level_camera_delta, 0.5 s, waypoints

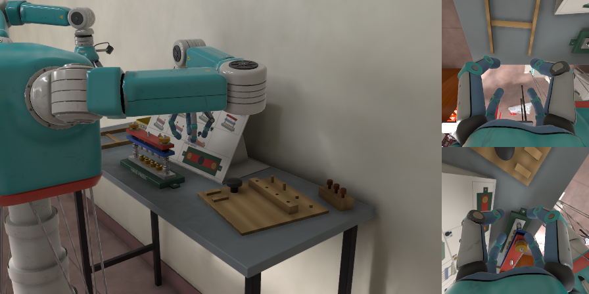R -80 355 1151, -1 100 0, -98 -1 -20, 52, tips 0 -33 123, 33 0 123, 0 33 123, -33 0 123. L -448 288 1523, 0 100 0, 99 0 -12, 67, tips 0 40 123, 40 0 123, 0 -40 123, -41 0 123. Base. Camera 506, 0 32 95, 100 1 0

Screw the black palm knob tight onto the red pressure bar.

R571538470501410500500t500500500i500500500m500500500r500500500 L500500500500500500499t500500500i501500500m500500500r500500500 B500500500
